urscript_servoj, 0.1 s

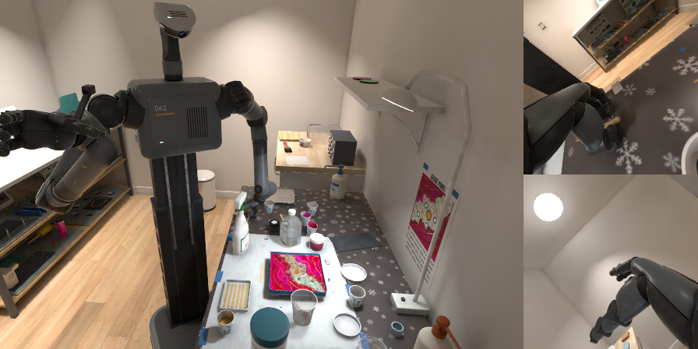R joints 8 37 -2 135 -25 -55 130, 561 -311 738, 95 32 7, 29 -92 26, 96, tips 17 -13 122, 29 106 123, 6 107 125, -18 107 121. L joints -51 49 -27 92 75 -48 -145, -101 349 -1, 0 0 -100, 53 85 0, 10, tips 17 -28 108, 26 -65 109, 6 -44 75, -13 -40 66. Torso joints 875. Base. Camera 1122 -243 881, -80 44 -42, 47 88 2
servoj([0.1355, 0.6441, -0.0295, 2.3512, -0.4422, -0.9658, 2.2759]) # right
rq_move(0) # right
set_thumb([0.017, -0.013, 0.122]) # right
set_index([0.029, 0.106, 0.123]) # right
set_middle([0.006, 0.107, 0.125]) # right
set_ring([-0.018, 0.107, 0.121]) # right
servoj([-0.8823, 0.8509, -0.4683, 1.6106, 1.3148, -0.8440, -2.5375]) # left
rq_move(229) # left
set_thumb([0.017, -0.028, 0.108]) # left
set_index([0.026, -0.065, 0.109]) # left
set_middle([0.006, -0.044, 0.075]) # left
set_ring([-0.013, -0.040, 0.066]) # left
set_torso([0.875])
set_base([0.000, 0.000, 0.0000])

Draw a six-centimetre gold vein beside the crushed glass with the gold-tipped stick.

servoj([0.1364, 0.6443, -0.0302, 2.3517, -0.4425, -0.9670, 2.2755]) # right
servoj([-0.8814, 0.8502, -0.4683, 1.6085, 1.3156, -0.8434, -2.5399]) # left
rq_move(239) # left
set_thumb([0.017, -0.032, 0.108]) # left
set_index([0.025, -0.059, 0.109]) # left
set_ring([-0.013, -0.040, 0.067]) # left
set_base([0.000, 0.000, -0.0003])
